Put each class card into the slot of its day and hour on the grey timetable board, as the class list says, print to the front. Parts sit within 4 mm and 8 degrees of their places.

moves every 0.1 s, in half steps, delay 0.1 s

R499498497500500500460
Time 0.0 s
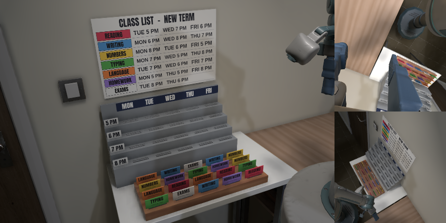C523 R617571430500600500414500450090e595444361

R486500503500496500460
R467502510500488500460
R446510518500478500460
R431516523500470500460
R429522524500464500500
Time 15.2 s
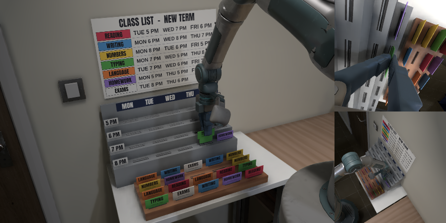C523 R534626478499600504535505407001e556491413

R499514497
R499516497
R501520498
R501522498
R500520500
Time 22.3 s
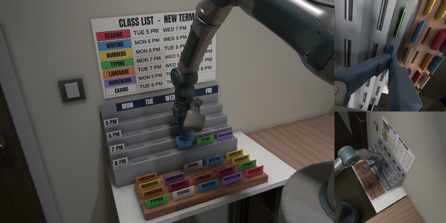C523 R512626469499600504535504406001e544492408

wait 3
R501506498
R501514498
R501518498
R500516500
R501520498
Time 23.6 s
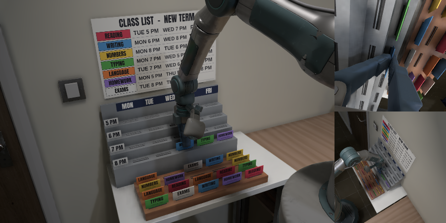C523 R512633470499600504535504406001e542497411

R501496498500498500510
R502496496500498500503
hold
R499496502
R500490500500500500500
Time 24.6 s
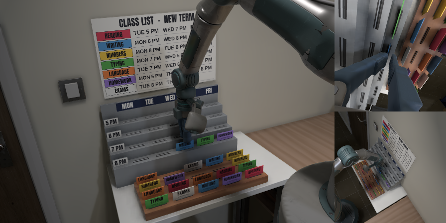C523 R513626467499600504535505407008e544491408

R527544429493500497500
R525566432493500497500
R519574452494500498500
R510570476
R502554496
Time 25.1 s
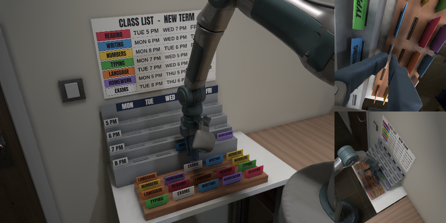C523 R519640452501600499535499406008e542493408

R498538504
R499522502
hold
hold
hold
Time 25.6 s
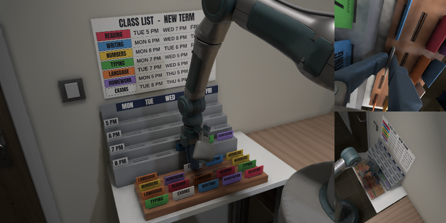C523 R518648453501600499535499406008e541500412

hold
R501498498500500500492
hold
hold
hold
R501494498
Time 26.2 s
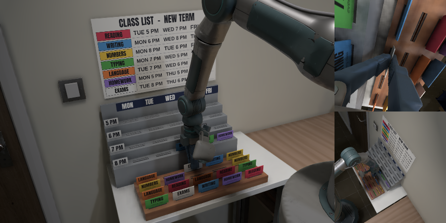C523 R518648453501600499535499406001e541500412

R501478498
R501458498
R498438499
R491428500
R468424508502500501500
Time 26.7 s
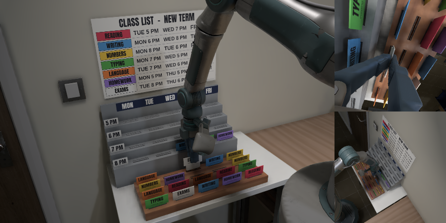C523 R518639453501600499535499406001e542495409

R443426515504500502500
R421440522506500502500
R411458525506500502500
R411480525
R423496521504500502500
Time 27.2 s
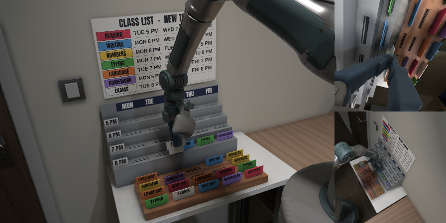C523 R501624458500600503535502406001e538488403

R448508514
R469510506
R488506502
hold
R503498499
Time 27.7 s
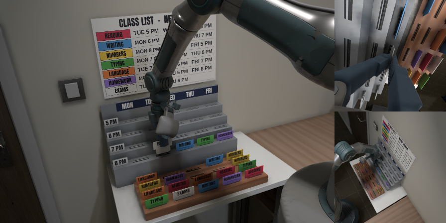C523 R490626461499600504535504406001e531495403

R503498499502500501500
hold
R501498498
R501498498
R501504498
R503512499
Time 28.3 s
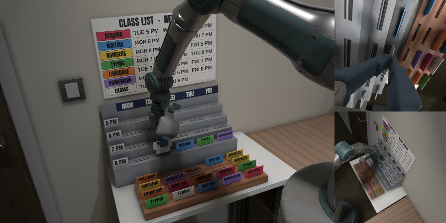C523 R490626462499600505535505406001e531495403

R503516499
R503518499
R501520498
R501522498
R501514498
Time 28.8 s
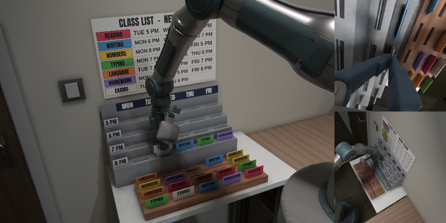C523 R490631462499600505535505406001e531498404

hold
R503498497
hold
R503498497500498500510
R503498497500498500503
R503496497
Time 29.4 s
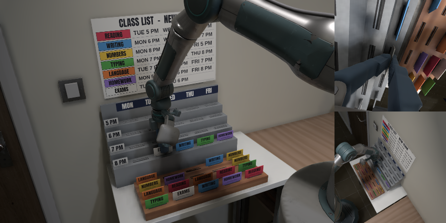C523 R490633462499600505535505406001e530499405

R501496498
R500496500
R501482498
R501466498
R500458489
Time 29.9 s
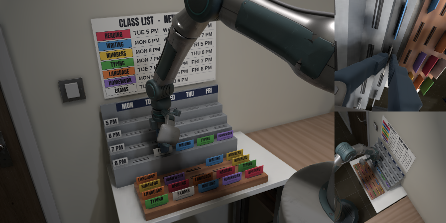C523 R491632461499600505535505407008e530498404

R495464476498500499500
R485478450
R475492426496500498500
R470506408496500498500
R468516403494500498500
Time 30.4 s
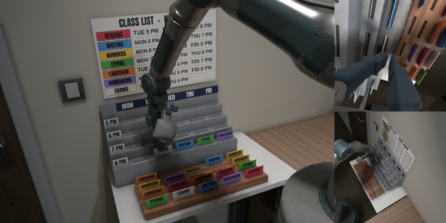C523 R488625452500600504536504407008e529491399

R470530404494500499500
R472542409494500499500
R479554428
R487560451
R495558476497500501500
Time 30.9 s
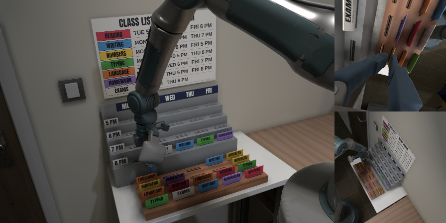C523 R480634430501600500535500406008e520492391

R499552493
R501540503
R500526504
R501512503500500500500
hold
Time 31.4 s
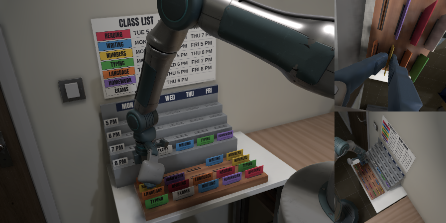C523 R479647427501600499535499406008e516501393

hold
hold
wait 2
R504496502
hold
hold
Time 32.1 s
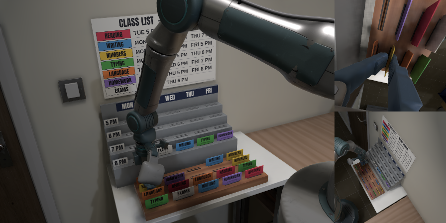C523 R479647428501600499535498406008e516502394

hold
R503496499500500500492
hold
hold
R503498499
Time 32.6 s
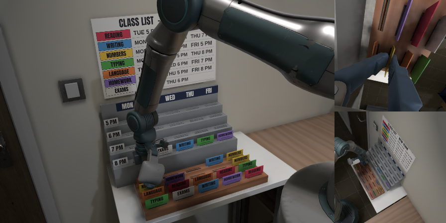C523 R479647428501600499535498406002e516502394

hold
hold
R503496499
R503480499
R503462499
R501442503
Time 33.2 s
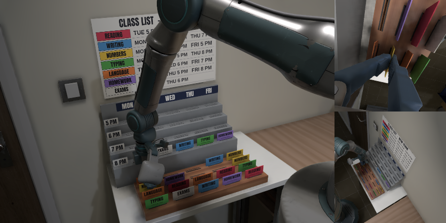C523 R479646428501600499535498406001e516501393

R500434509502500501500
R494428530504500502500
R484430552504500502500
R474438574504500502500
R470454585506500502500
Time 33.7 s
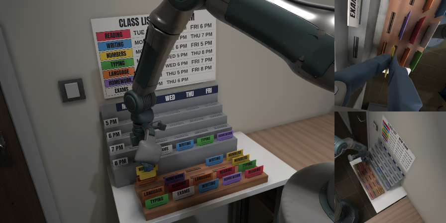C523 R477630433500600501535500406001e520492391

R471474581506500502500
R476490570506500502500
R486502548
R492506529
R497506512
